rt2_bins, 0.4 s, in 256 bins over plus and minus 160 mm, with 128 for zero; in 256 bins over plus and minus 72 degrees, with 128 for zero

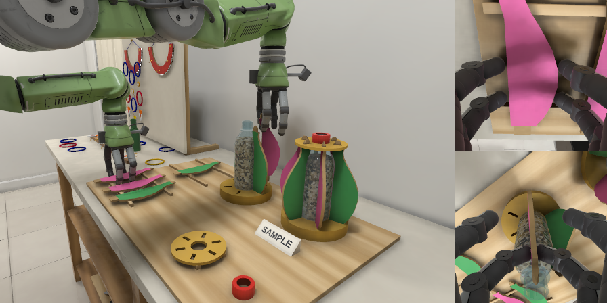R 625 -186 934, 0 -2 -100, -69 -72 2, 59, tips 18 -37 147, 18 37 147, -18 10 143, -18 -6 142. L 411 167 774, 0 0 -100, -18 -98 0, 48, tips 19 32 146, 18 -32 146, -18 -32 146, -18 32 146. Base. Camera 35 -583 1066, 71 65 -27, 67 -74 1

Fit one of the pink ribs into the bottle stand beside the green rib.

0 128 128 126 128 128 128 136 128 128 128 128 128 128 128 128 128 128 128 128 128 128 128 128 128 128 157 128 128 128 128 128 128 128 128 128 128 128 128 128 128 128
